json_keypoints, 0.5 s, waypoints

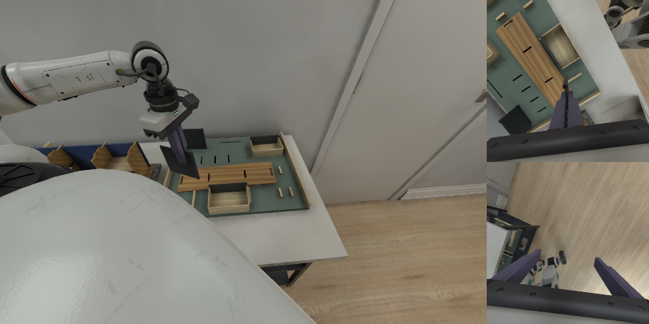R 330 -380 1120, 0 0 -100, -42 -91 0, 128. L 287 448 998, 1 0 -100, -91 -41 -1, 4. Base. Head 43 45. Camera 130 56 1361, 52 48 -71, 68 -73 0
{"right": {"points": [330.0, -380.6, 1240.4, 361.2, -313.4, 1120.5, 298.5, -447.5, 1120.4]}, "left": {"points": [285.9, 448.7, 1118.0, 275.8, 443.6, 998.0, 297.6, 453.3, 998.1]}, "base": [0.0, 0.0, 0.000], "head": [0.751, 0.784]}

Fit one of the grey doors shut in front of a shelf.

{"right": {"points": [329.9, -380.5, 1240.7, 361.1, -313.4, 1120.7, 298.5, -447.5, 1120.7]}, "left": {"points": [161.6, 585.2, 1134.2, 154.0, 578.1, 1014.2, 168.4, 592.0, 1014.2]}, "head": [0.749, 0.784]}
